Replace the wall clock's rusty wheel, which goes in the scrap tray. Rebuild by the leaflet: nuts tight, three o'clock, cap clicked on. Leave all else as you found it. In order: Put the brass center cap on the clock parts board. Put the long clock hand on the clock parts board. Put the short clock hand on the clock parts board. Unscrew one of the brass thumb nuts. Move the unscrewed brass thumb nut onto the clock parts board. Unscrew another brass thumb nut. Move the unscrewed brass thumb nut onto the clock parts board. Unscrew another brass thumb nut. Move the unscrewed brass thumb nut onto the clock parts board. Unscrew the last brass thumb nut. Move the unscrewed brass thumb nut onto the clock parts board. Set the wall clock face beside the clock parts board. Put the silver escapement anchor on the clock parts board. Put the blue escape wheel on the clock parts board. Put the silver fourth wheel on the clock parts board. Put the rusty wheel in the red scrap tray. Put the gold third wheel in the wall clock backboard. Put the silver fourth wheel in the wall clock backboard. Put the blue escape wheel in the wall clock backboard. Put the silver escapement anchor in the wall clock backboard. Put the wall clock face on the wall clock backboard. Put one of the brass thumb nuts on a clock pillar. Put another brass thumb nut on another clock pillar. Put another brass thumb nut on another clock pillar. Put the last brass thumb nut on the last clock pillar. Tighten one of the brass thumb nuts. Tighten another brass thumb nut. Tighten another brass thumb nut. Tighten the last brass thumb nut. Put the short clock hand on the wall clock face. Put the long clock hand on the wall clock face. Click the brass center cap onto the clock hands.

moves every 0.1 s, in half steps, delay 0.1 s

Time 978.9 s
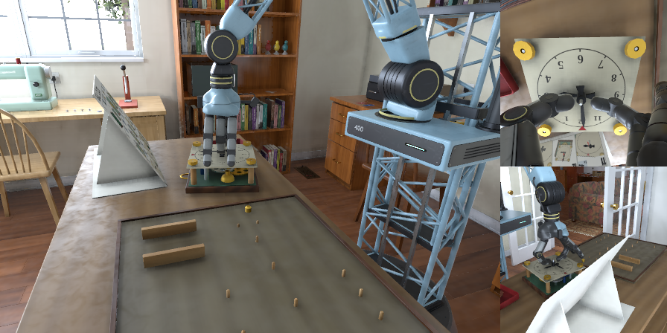C522 R481575466500600500501500400024t500474658i530619661m500521660r470619662e553423480

Rr500504497
Ri500502498
Rr500501499
Rt500501499
hold
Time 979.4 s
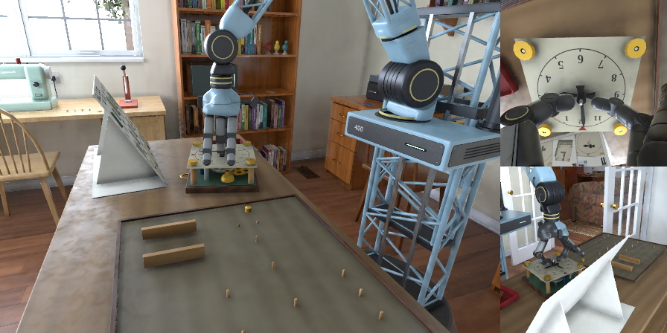C522 R481575466500600500501500400024t500475658i530624657m500522660r470624658e553423480

Rr500502498
R498492498r500503497
R498474498
R503452488500504500500
R508438470500508500500
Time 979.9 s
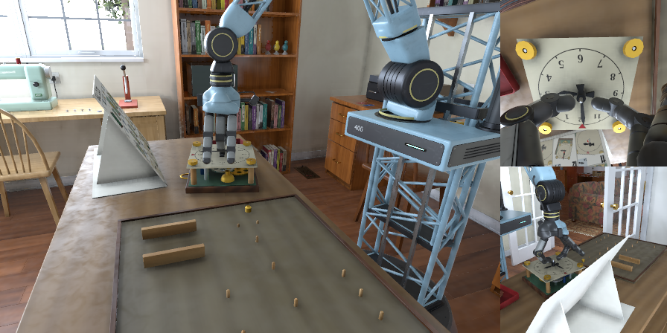C522 R481573466500600500501500400023t500475658i530624657m500522660r470622659e555422480

R519448441500516500500
R529472411500524500500
R538496394500530498500
R538504386500530498500
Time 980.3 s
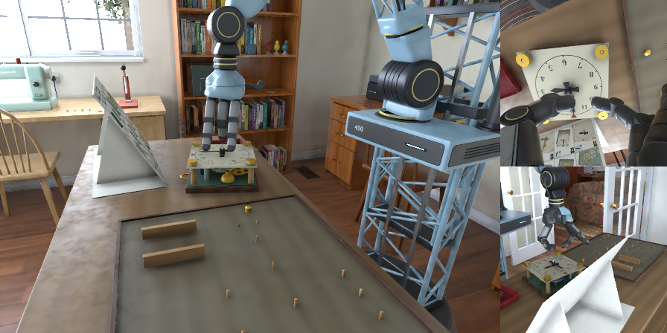C522 R485563456499600500491499400023t500475658i530624657m500522660r470622659e564418477

R540506388500530500500
R540506388500530500500
R538520392498530500500
R534542400498526498500
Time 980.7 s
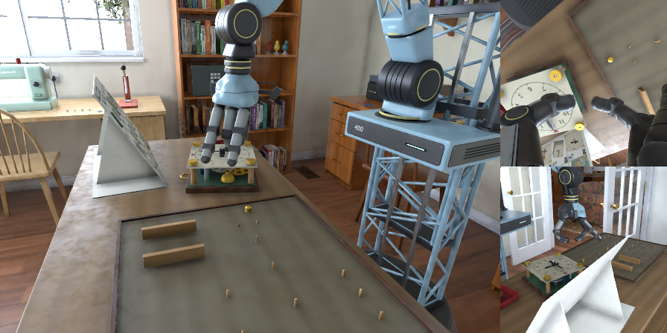C522 R494563433499600500469500405023t500475658i530624657m500522660r470622659e567418468

R527568419498522498500
R519588443500514500500
R510588468500508500500
R503570488498502500500
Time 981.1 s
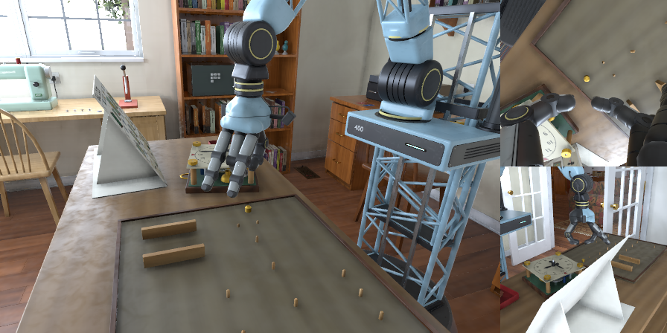C522 R500574417500600500454500411023t500475658i530624657m500522660r470622659e562423457

R498544498
R498520502
R498508500
hold
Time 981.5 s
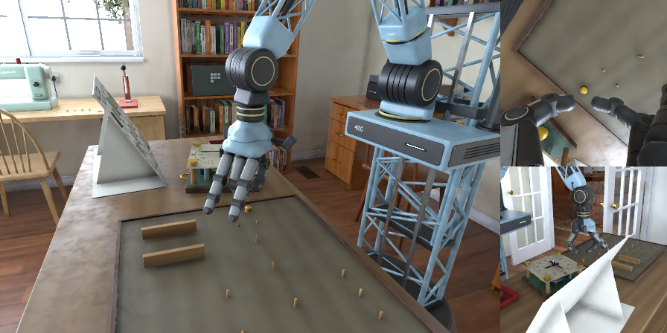C522 R501584415500600500454500411023t500475658i530624657m500522660r470622659e557427453

hold
R496514498
R496528496
R494536496
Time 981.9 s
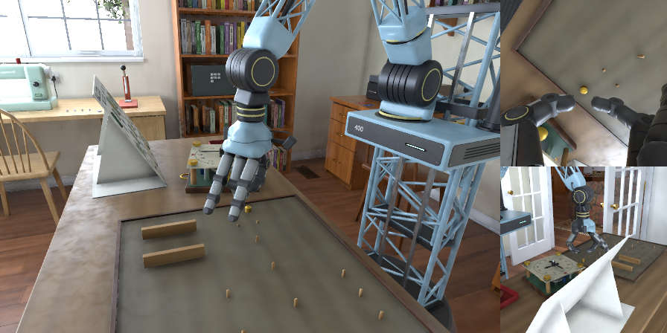C522 R500586415500600499454499411023t500475658i530624657m500522660r470622659e556428452

R496534498
R498530500
R498528500
R496518498
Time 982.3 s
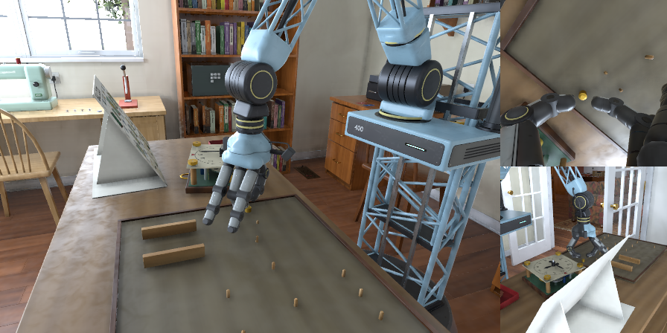C522 R500591415500600500454500411023t500475658i530624657m500522660r470622659e553431450

R498508498
hold
R498504500t500503500m500497500r500502498
Rt500505500m500496500
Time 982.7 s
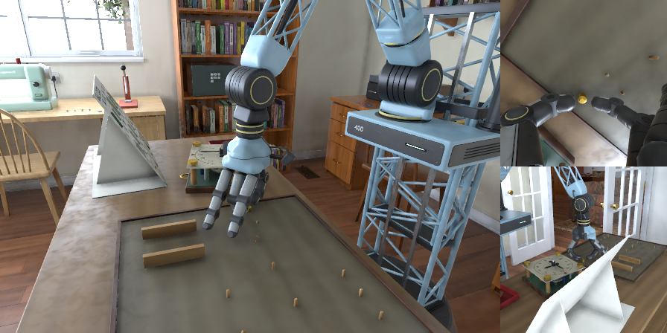C522 R500593415500600499454499411023t500475658i530624657m500522660r470622659e552432450

Rm500496500
Rt500504500m500496500r500503497
Rt500503500m500496500
Rt500503500m500496500
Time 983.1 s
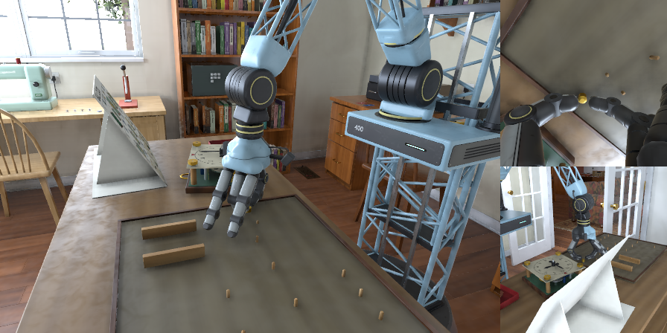C522 R500593415500600499454499411014t500480658i530624657m500517660r470621660e552432450

Rt500503500m500496500
Rt500504500m500496500
Rt500504500m500496500
Rt500499500m500499500
Rt500501498i500497503m500497498r500502498
Ri500494505r500499500
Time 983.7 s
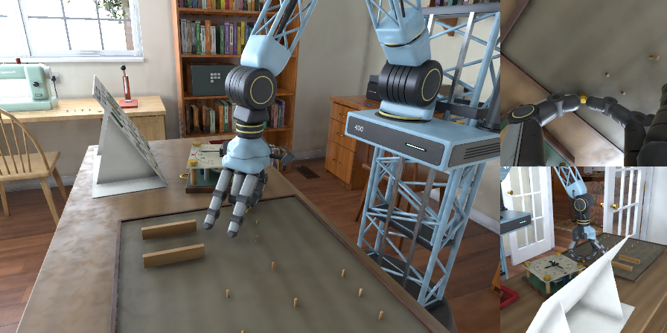C522 R500593415500600499454499411007t500483659i530624657m500514660r470621660e552431450

Rt500502499i500493506m500496499r500498501
Ri500492506m500497499r500499501
Ri500492506r500501499
hold
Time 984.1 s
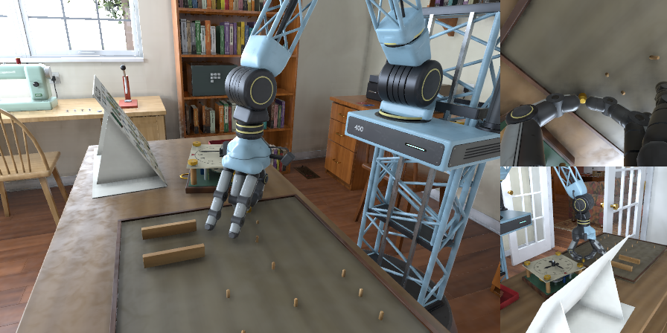C522 R500593415500600499454499411007t500482658i530618663m500513660r470615665e552432450

R498498500
R498488498i500498502r500498501
R498480498i500498501r500496503
R498478498
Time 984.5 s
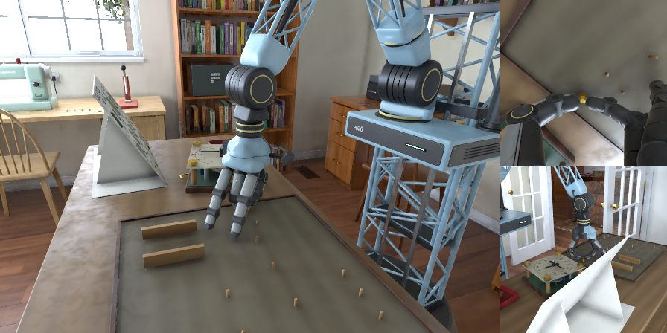C522 R500592415500600499454499411007t500482658i530612667m500513660r470616664e553431450

R498484500r500495503
hold
hold
hold
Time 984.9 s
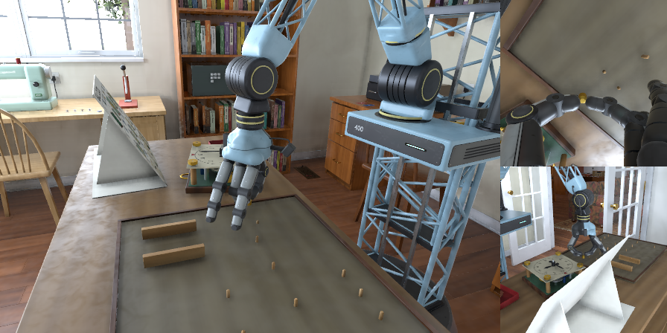C522 R500588415500600499454499411007t500482658i530610668m500513660r470610668e555429451

R496484500
R496464502
R493436512
R491420524
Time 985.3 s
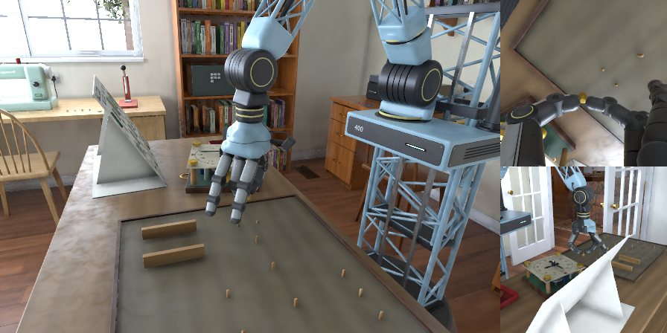C522 R500583415500600499454499411007t500482658i530610668m500513660r470610668e557427453

R482414543
R474422563
R465444582
R461464594
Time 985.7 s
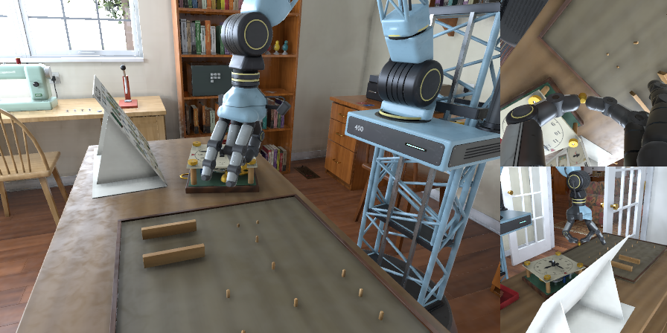C522 R496566425499600499454499411007t500482658i530610668m500513660r470610668e565420462

R460484602e525478547
R458496604e520484543
R460502604e514488543
R458506604500500500500e510490543
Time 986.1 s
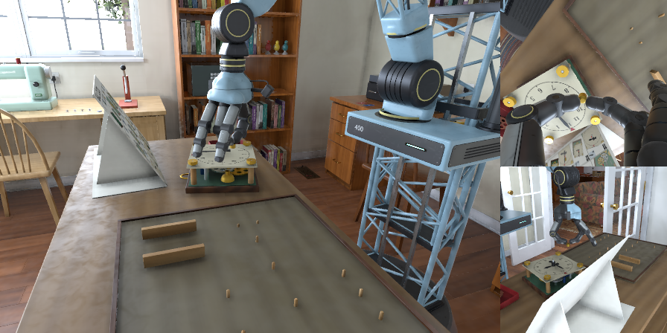C522 R489563445500600499454499411007t500482658i530610668m500513660r470610668e566418471

R460508598
R465514586500500500500
R477524557
R486532527
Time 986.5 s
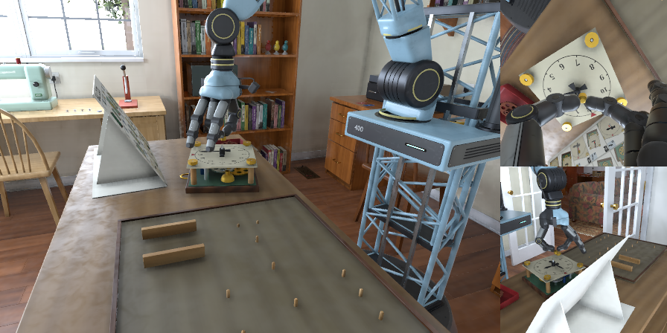C522 R482564464500600498454498411007t500482658i530610668m500513660r470610668e562419477

R494526506
hold
R498502500
hold
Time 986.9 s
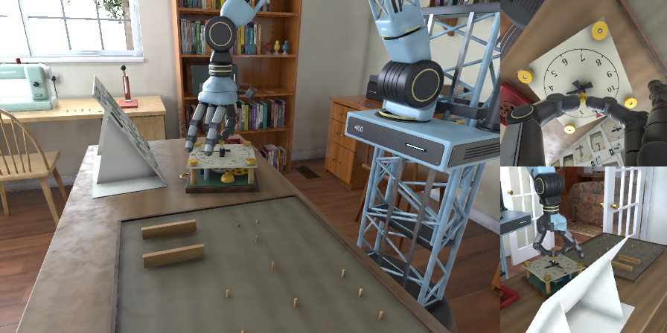C522 R481568466500600499454499411007t500482658i530610668m500513660r470610668e558420478

hold
R498508500
R498514500
R498516500
R498514500
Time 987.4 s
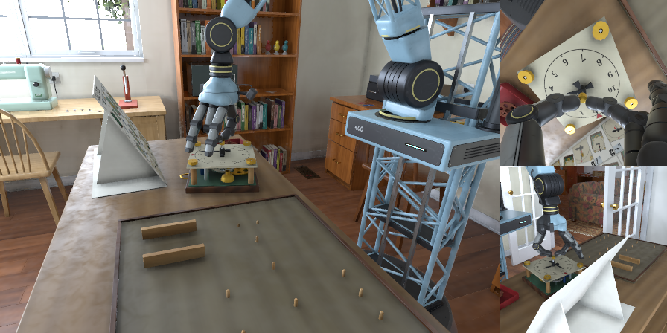C522 R481569466500600499454499411007t500482658i530610668m500513660r470610668e558420478

hold
hold
R498504498
hold
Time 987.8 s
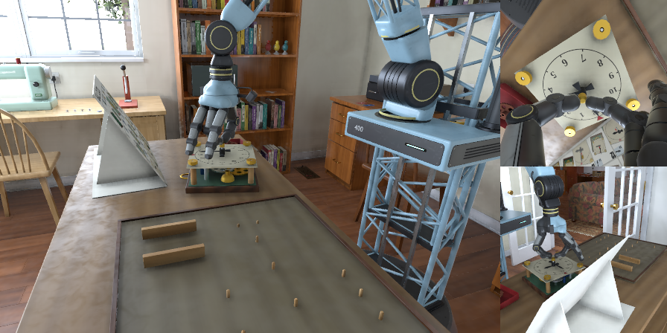C522 R481570466500600499454499411007t500482658i530610668m500513660r470610668e557421477

hold
hold
R498508498t500503499i500501500m500495497r500501499
R498514496502500500500t500506498i500499501m500491495r500500501
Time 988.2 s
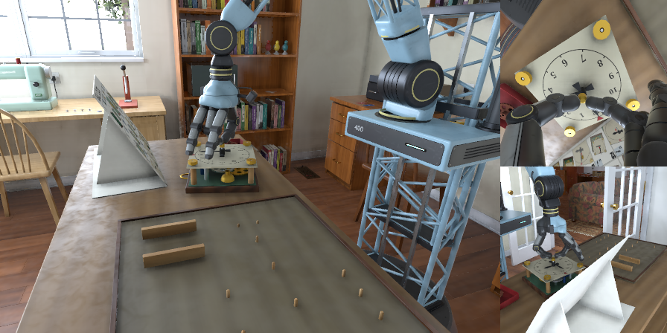C522 R481570466500600499454499411007t500482658i530610668m500513660r470610668e557421477

R496516496t500509496i500495503m500486492r500496503
R496516496t500510495i500493504r500492505
R496518498t500510494i500492505m500489495r500493504
R494518496t500509495i500492505r500493504
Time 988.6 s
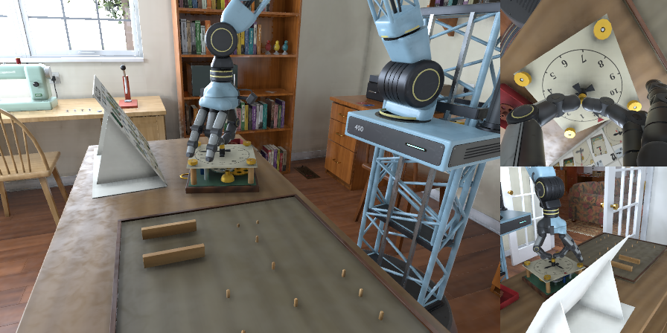C522 R481572467500600500454500411000t500484658i530607670m500504655r470607670e556421477

R494516494i500492504r500493503
R494512494i500495502r500494503
R494506494i500497501r500495502
R494498494i500497501r500496502
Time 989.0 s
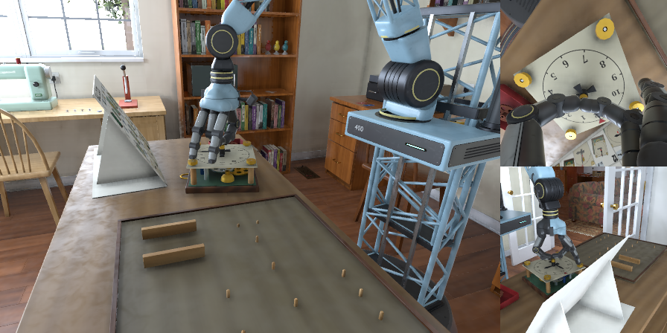C522 R481572467500600500454499411000t500484657i530598675m500503654r470598675e556422477

Rt500510496m500495499
Rt500511495m500494498
Rm500493498
Rt500512494m500493497
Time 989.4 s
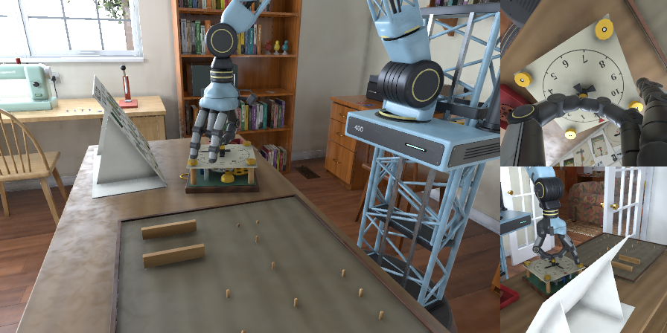C522 R481572467500600500454499411000t500484658i530595676m500503656r470595676e557421477

hold
R494500494t500510495m500495498
R494498494t500508496m500498500
R494498494t500507496m500499500
Rt500507496m500500501
Rt500506496i500502499m500501500r500503499
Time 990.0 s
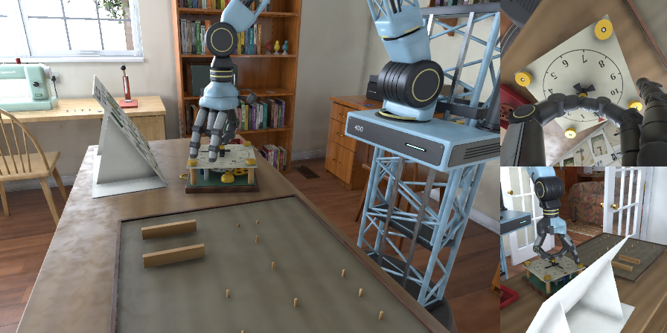C522 R481571467500600500454499411000t500484660i530595676m500504658r470595676e557421477

Rt500506497i500505498m500501501r500506497
Ri500508496m500501501r500508496
Rt500505497i500509496m500501501r500508496
Rt500502497i500511494m500506501r500511494
Rt500494499i500515490m500514502r500516489
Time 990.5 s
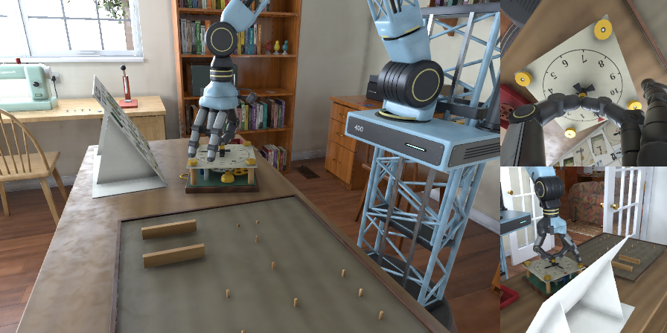C522 R481571467500600500454499411000t500483660i530604672m500505658r470603672e557421477

Rt500489499i500516489m500519502r500516489
Rt500489499i500515489m500516501r500515489
Rt500492499i500510492r500509492
Rt500497499i500504496
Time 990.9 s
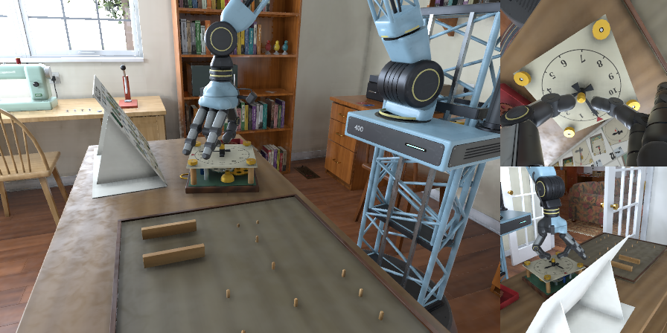C522 R481571466500600500454499411026t500474659i530622659m500523660r470622659e557421477

Rt500499499r500503497
Ri500502498
Ri500503497r500505496
R498500500i500503497r500505496
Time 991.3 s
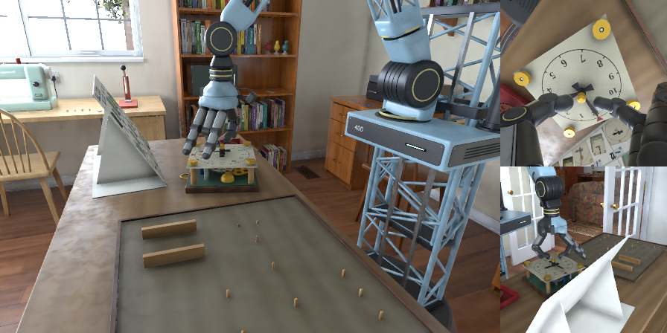C522 R481571466500600500454499411030t500472658i530621660m500526660r470622660e557421477

R498490500i500505496r500503497
R498476500i500503497r500500499
R498462498i500504496r500501499
R498454498i500501499r500503497
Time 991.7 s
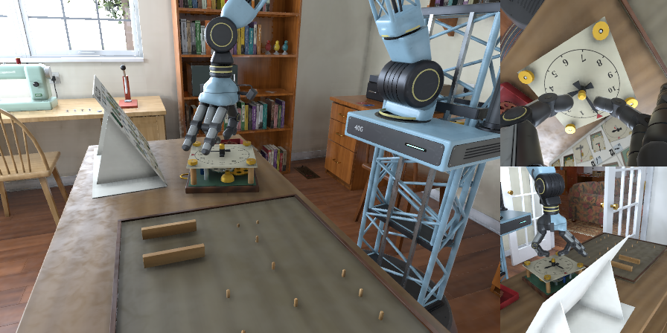C522 R481567466500600500454499411030t500472658i530623658m500526660r470622659e559420477

R498458500i500501499r500503497
R496470500r500504497
R496486500
Rr500503497
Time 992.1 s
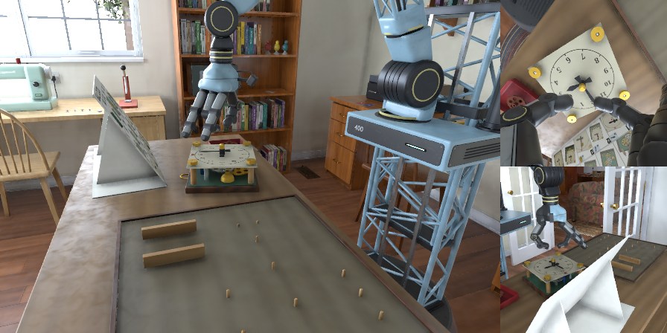C522 R481559466499600499454499411030t500472658i530624657m500526660r470623659e564417479

Rr500501499
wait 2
R508490500t500497500m500503500
R520474503t500493500m500507500
R536450504t500490502m500510502
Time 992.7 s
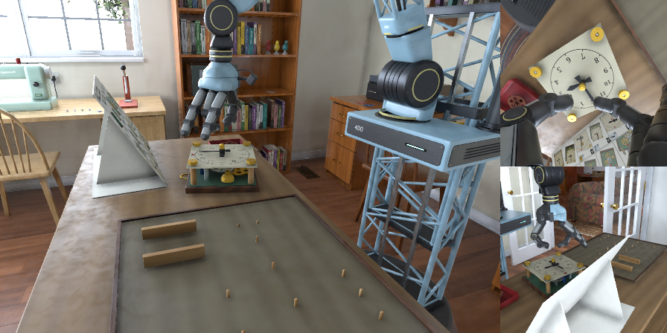C522 R481558466500600500454499411031t500472658i530625657m500526660r470625657e565417479

R546434507t500488508m500511508
R550430507t500491508m500509508
R548436507
R534454504m500502502
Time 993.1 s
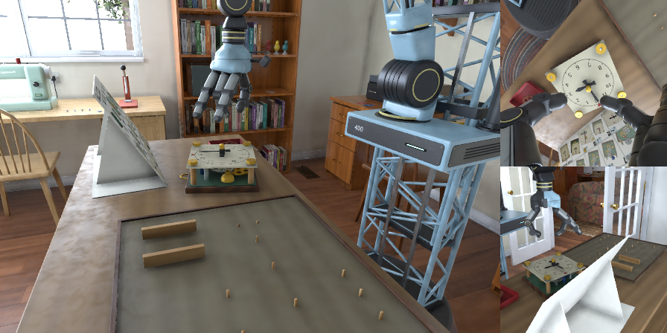C522 R490546468499600499454499411055t500460664i530625657m500539667r470625657e579411482

R520472503
R508488502
hold
Rt500499500
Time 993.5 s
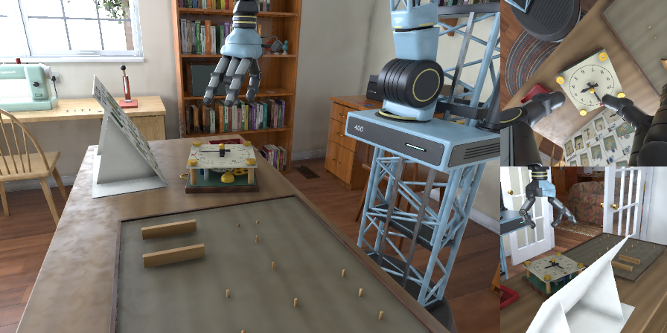C522 R496539468499600499454499411059t500458667i530625657m500541669r470625657e588409485

hold
hold
hold
hold
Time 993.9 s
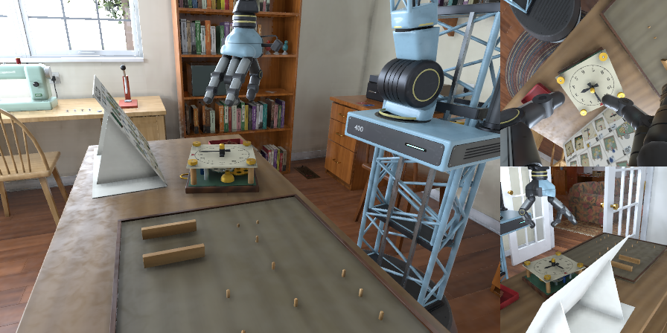C522 R496539469500600500454499411060t500457667i530625657m500541669r470625657e587409485

hold
hold
hold
hold
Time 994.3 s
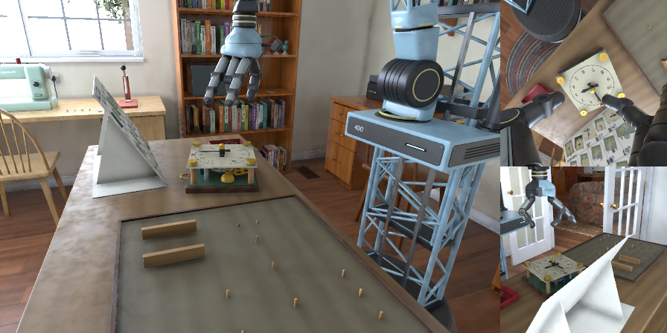C522 R496539469500600500454499411060t500457667i530625657m500541669r470625657e587409485

hold
hold
hold
hold
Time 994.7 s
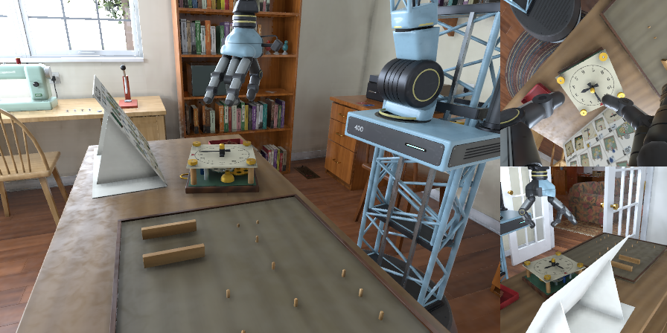C522 R496539469500600500454499411060t500457667i530625657m500541669r470625657e587409485

done
